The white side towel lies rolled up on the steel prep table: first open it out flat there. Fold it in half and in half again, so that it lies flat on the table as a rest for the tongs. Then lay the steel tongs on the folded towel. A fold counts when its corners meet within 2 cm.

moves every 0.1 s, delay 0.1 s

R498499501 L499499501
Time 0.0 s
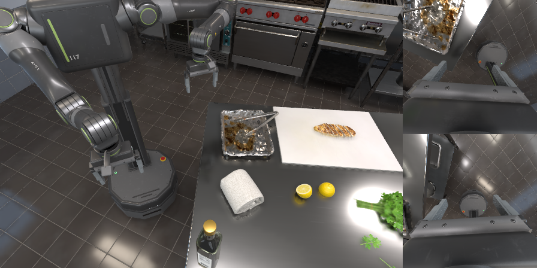C547 R434657348500600500406500465110e387629398 L498649453500600500406500465110e524589521

R498501501 L499500501
R498505501e501503498 L498504501e500508500
R499511501e501510498 L498510501e500513500
R499515501e501515498 L499516501e500518499
R499519501e501518498 L499520501e500524500
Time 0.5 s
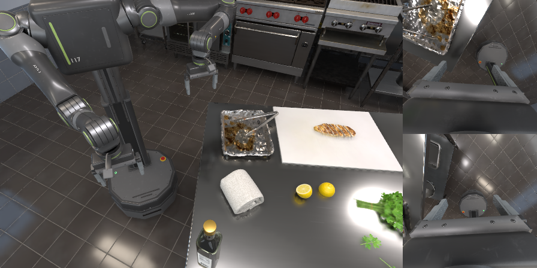C547 R434661349500600500406500465110e387632399 L498652453500600500406500465110e524592521

R498524501e500521499 L499524501e498533500
R498527501e500522500 L499526501e497539501
R498524501e500520499 L499523501e498532500
R499520501e501518498 L498519502e500524500
R498519501e501518498 L498518502e500523500
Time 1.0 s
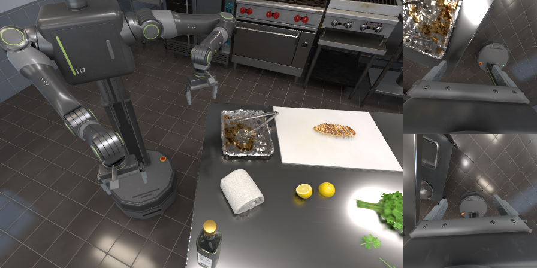C547 R434675349500600500406500465110e387644399 L498666453500600500406500465110e523608522

R498519501e500518498 L499520501e499525500
R498520501e501518498 L499520501e499525500
R499518501e501517498 L499518501e500522499
R499518501e501517498 L499518501e500522499
R498519501e501518498 L499519501e500523499
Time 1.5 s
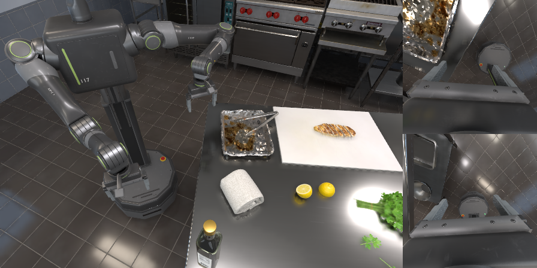C547 R434686349500600500406500465110e387655399 L498677453500600500406500465110e523619522

R498519501e500518498 L498519501e500522499
R498519500e500518498 L498519501e500523499
R499519500e501518498 L499519501e500523499
R499519501e501519499 L499519501e500522499
R499520501e501519499 L499519501e500523500
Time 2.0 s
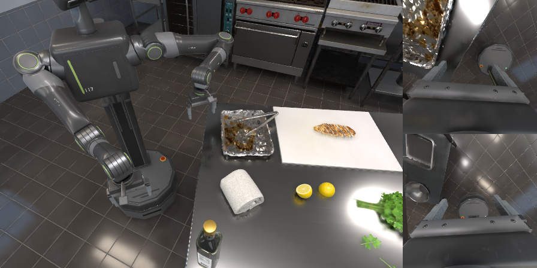C547 R434697348500600500406500465110e387667399 L498689453500600500406500465110e523631522

R498519501e500518499 L499518501e500520499
R498514501e501517497 L499514501e502511499
R498508501e501511497 L499508501e502505499
R499503501
R499500501
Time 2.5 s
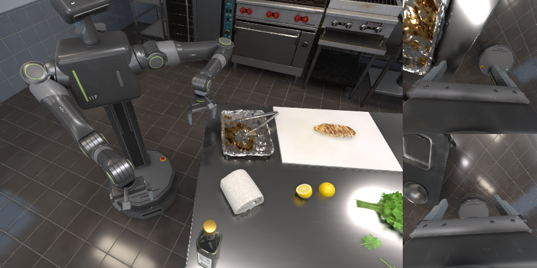C547 R434705348500600500406500465110e387677398 L498696453500600500406500465110e524637521

hold
L499500502
hold
L501499501500499499490
L510496498499493496500
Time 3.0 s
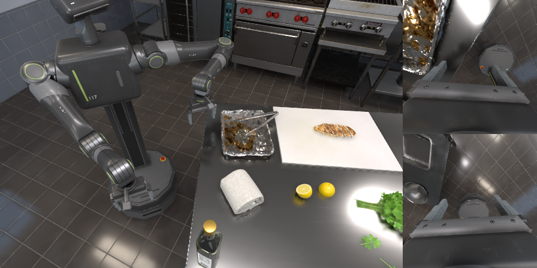C547 R434705349500600500406500465110e387677398 L498696453500600500406500465110e524637521

L520493495498487494500
L525492495498484492500
L526491495498484492500
L526491496498484492500
L525491497498483492500
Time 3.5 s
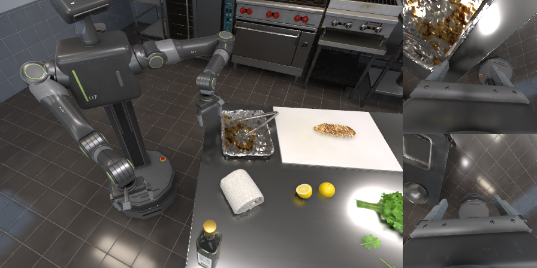C547 R434705349500600500406500465110e387677398 L510693450512599499419509442100e525629520

L525491497498483493500
L525491498498484493500
L524492500497484492500
L524492501497484492500
L524492501497484493500
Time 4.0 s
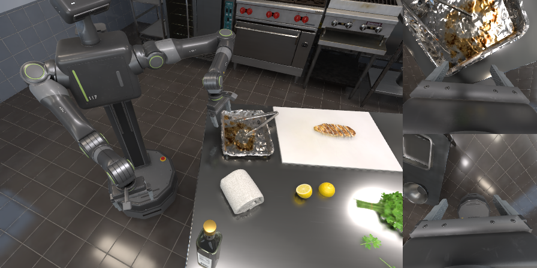C547 R434705349500600500406500465110e387677398 L524689448526596501443516419100e525626519

L524493501497484493500
L523494502497484492500
L522494503497484493500
L522494504496484493500
L522495505496484492500
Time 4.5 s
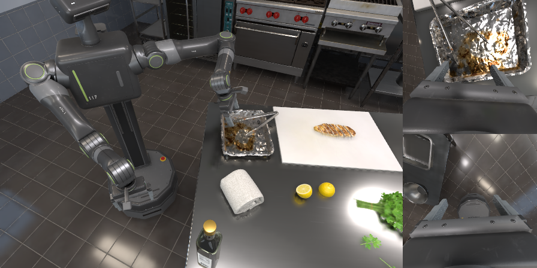C547 R434705349500600500406500465110e387677398 L538686448538593505473516405100e525628518

L522495506496484492500
L521496506496484492500
L521496506496484492500
L520496507496484493500
L519496508496485492500
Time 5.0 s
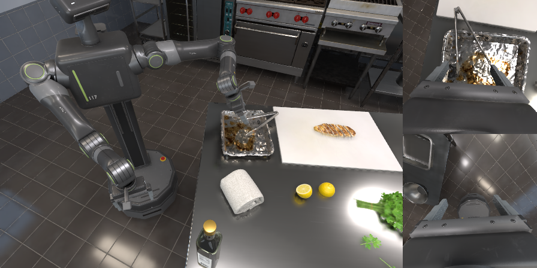C547 R434705349500600500406500465110e387677398 L551684451548587512506510401100e525633518

L518497508496485492500
L518497508496484492500
L517497508496485492500
L510498506497492495500
L502498503499498498500
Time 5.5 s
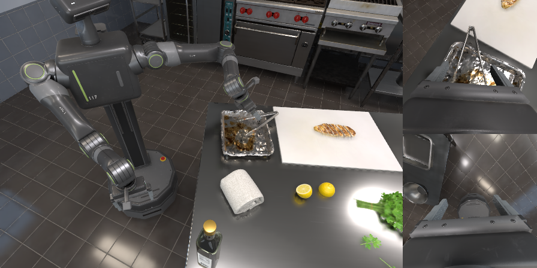C547 R434705349500600500406500465110e387677398 L561683454555581520534500406100e525639516

hold
hold
hold
hold
L498498502
hold
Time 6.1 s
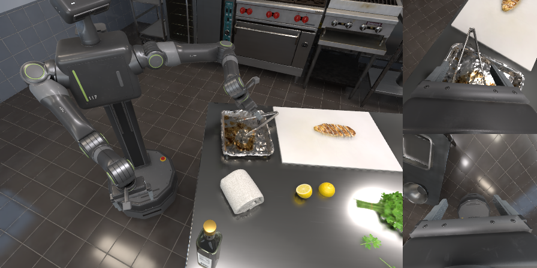C547 R434705349500600500406500465110e387677398 L561683454555581520535500406100e525639517

L498498502
hold
hold
L504520503
L509539503
